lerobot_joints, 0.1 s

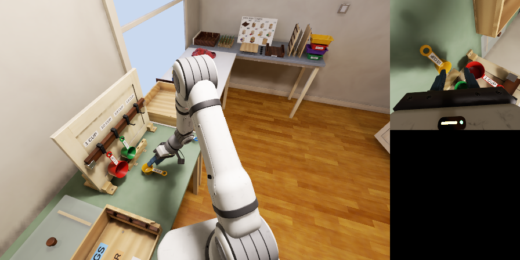R joints -7 47 117 80 47 -93, 504 213 117, -3 72 -70, -44 62 65, 44. Torso joints 606. Base. Camera 2 131 838, 67 -17 -72, -24 -97 0
{"j1.pos": -6.7, "j2.pos": 47.3, "j3.pos": 117.4, "j4.pos": 79.7, "j5.pos": 46.6, "j6.pos": -93.4, "grip.pos": 40, "t1.pos": 606.2, "forward.pos": 0.0, "left.pos": 0.0, "turn_left.pos": 0.0}

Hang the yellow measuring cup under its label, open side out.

{"j1.pos": -9.6, "j2.pos": 43.2, "j3.pos": 123.1, "j4.pos": 88.4, "j5.pos": 34.5, "j6.pos": -113.8, "grip.pos": 40, "t1.pos": 606.2, "forward.pos": 0.1, "left.pos": 0.0, "turn_left.pos": 0.0}
